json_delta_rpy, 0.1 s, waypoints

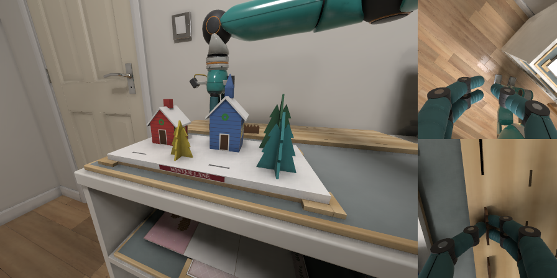R 593 -139 41, 10 -5 -99, 84 -53 11, 0, tips 0 -9 146, 12 8 148, -12 7 147. L 421 313 211, 0 0 -100, 12 -99 0, 9, tips 0 14 146, 12 -12 146, -12 -13 147. Base. Head -13 17. Camera 182 -20 122, 93 -21 -29, -22 -98 0

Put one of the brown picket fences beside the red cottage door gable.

{"right": {"position": {"x": 0.0, "y": -0.2, "z": 0.1}, "rotation": {"roll": 0.0, "pitch": 0.0, "yaw": -0.1}, "thumb": {"thumb_x": 0.0, "thumb_y": 24.1, "thumb_z": -15.6}, "index": {"index_x": 0.0, "index_y": -19.1, "index_z": -11.2}, "middle": {"middle_x": 0.0, "middle_y": -19.6, "middle_z": -10.6}}, "left": {"position": {"x": 0.1, "y": 0.0, "z": -0.1}, "grip": 0.06, "thumb": {"thumb_x": 0.0, "thumb_y": 0.2, "thumb_z": 0.1}, "index": {"index_x": 0.0, "index_y": 0.3, "index_z": -0.1}, "middle": {"middle_x": 0.0, "middle_y": -0.4, "middle_z": 0.1}}, "base": {"forward": 0.1, "left": 0.0, "turn_left": 0.0}, "head": {"pan": 0.2, "tilt": 0.0}}
